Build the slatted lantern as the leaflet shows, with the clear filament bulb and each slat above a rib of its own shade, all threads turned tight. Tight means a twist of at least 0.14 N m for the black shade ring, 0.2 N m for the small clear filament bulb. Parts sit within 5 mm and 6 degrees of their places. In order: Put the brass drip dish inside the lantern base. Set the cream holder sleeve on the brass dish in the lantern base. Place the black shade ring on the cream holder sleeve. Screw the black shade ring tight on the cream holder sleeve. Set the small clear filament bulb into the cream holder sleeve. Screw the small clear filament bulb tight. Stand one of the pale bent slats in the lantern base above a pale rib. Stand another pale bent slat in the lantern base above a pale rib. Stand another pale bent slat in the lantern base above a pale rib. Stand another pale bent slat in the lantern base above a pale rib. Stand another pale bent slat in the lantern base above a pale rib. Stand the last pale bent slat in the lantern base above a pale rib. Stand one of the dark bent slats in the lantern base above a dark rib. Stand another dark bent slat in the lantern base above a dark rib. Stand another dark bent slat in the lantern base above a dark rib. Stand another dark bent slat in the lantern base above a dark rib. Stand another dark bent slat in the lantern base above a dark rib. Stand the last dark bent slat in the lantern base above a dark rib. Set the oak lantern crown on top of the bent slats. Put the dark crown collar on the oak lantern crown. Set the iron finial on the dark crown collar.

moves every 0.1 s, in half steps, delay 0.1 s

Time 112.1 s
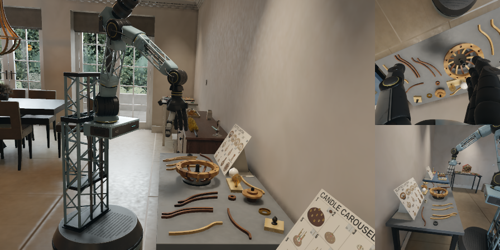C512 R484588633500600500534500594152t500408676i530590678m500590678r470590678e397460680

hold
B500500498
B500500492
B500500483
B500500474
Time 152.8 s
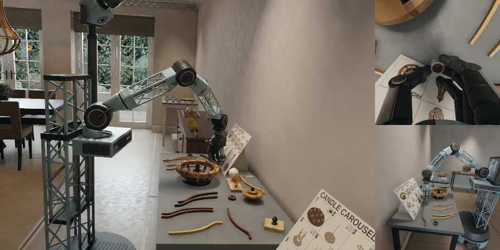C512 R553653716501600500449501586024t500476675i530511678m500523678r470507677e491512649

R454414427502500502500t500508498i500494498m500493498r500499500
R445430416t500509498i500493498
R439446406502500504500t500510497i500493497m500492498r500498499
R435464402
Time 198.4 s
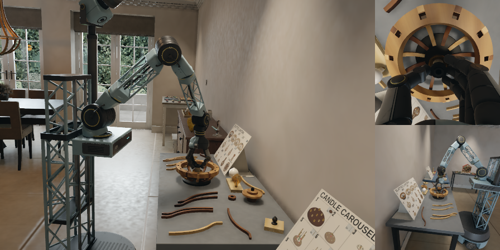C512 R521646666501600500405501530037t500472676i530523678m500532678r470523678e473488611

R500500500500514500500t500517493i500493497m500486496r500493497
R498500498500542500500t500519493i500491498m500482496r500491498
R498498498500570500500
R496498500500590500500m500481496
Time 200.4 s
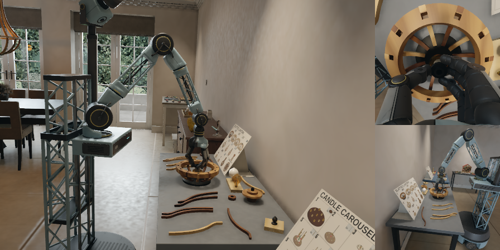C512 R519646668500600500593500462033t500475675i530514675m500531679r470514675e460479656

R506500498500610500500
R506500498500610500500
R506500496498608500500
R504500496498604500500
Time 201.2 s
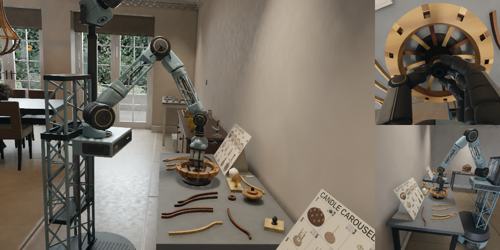C512 R520646668499600501470501405033t500474676i530514675m500531679r470514675e454483676

R502500494500550500500
R502500494500544500500
R500500494500542498500
R500500496498542498500
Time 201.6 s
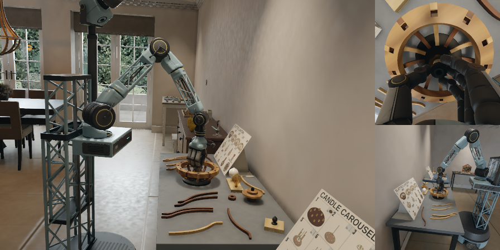C512 R520647668499600501437501423033t500474676i530514675m500531679r470514675e453485682

R500500494500544500500
R500500494500544500500
R500500494500544500500
R498500496500542500500
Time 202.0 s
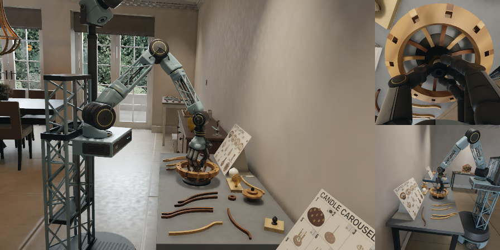C512 R521647668500600501417501445033t500474676i530514675m500531679r470514675e452487686

R500500496500542500500
R498500494500542500500
R498500496500536500500
R496500498500522500500
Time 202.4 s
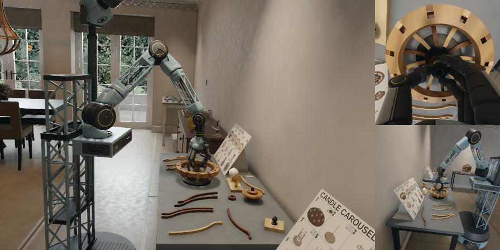C512 R521646668500600501404501471035t500474676i530514675m500532680r470514675e450489690

hold
hold
R498500502500514500500
R496500502500526500500
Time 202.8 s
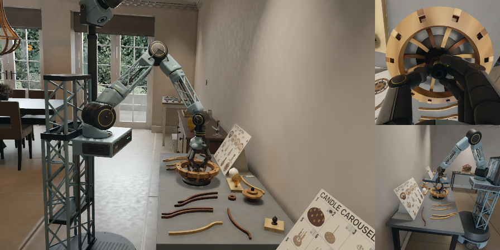C512 R521646667501600501402501479034t500474676i530514675m500531680r470515675e450489691

R496500504502530500500
R498502504502528500500t500515494m500482495r500497499
R498502504500518500500
R498500504500508500500
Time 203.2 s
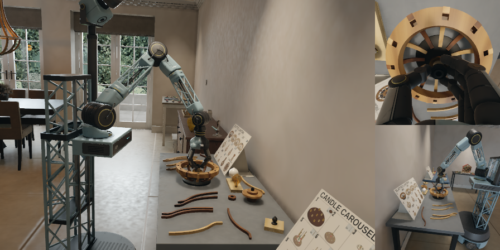C512 R521646667501600501400501497034t500475676i530514675m500531680r470517676e449490693

Rm500479494
hold
Rt500512496m500484496
Rt500504499m500495499r500499500
Rt500499500m500501500r500501500
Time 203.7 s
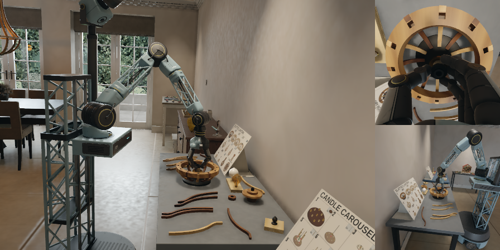C512 R521647667501600501400501500034t500475675i530514675m500532680r470516676e449491694

Ri500501500
Rt500499500i500502500m500501500r500502500
hold
Rt500498500i500504500m500503500r500504500
Rt500493499i500511501m500505499r500510501
R500500500t500488500i500516503m500506499r500515502
Ri500515503m500504499r500514502
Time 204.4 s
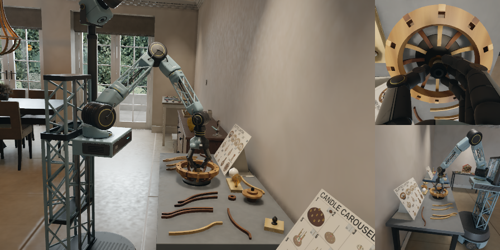C512 R520647667501600501400501501042t500470676i530519675m500536680r470521676e449491694

Rt500495500i500510502m500501499
Ri500506500m500499499r500505500
R500500500500496500500i500503500m500497499
R500500500500476500500
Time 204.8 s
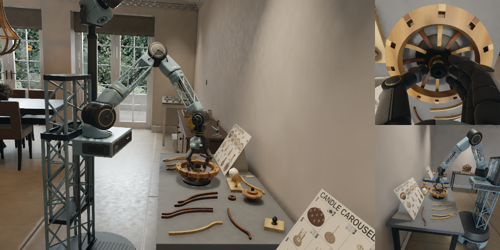C512 R521647667501600501400501501054t500462676i530534678m500539678r470534678e449491694

R500500500500450500500m500498500r500501500
R500500500500424500500
R500500502500408502500
R500498502500408500500
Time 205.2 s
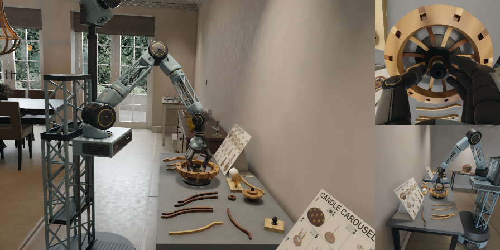C512 R520647668500600501405501468051t500462676i530535678m500536678r470536678e451488689

R500498502500416500500
R500498502500434500500
R500500500500454500500
R500500500500476500500
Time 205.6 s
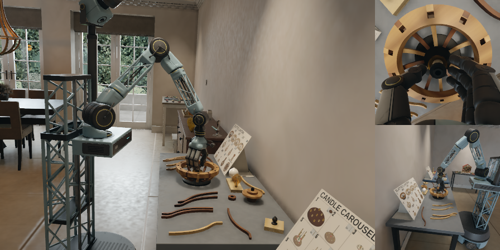C512 R520647668500600500440500420051t500462676i530535678m500536678r470536678e453485681

hold
hold
hold
Rt500501500i500499500m500498500r500499500
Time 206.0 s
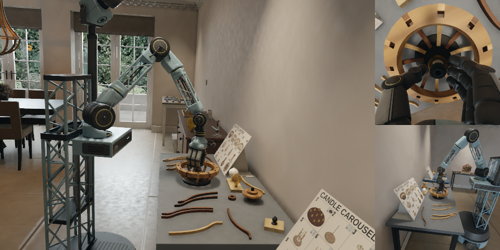C512 R520647668500600500449500414051t500462676i530535678m500536678r470536678e453484679

Rt500505500i500495500m500495500r500496500
R500500500t500508500i500492500m500492500r500492500
Rt500511500i500489500m500490500r500490500
Rt500512500i500489500m500493500r500489500
Rt500501500i500501500m500499500r500501501
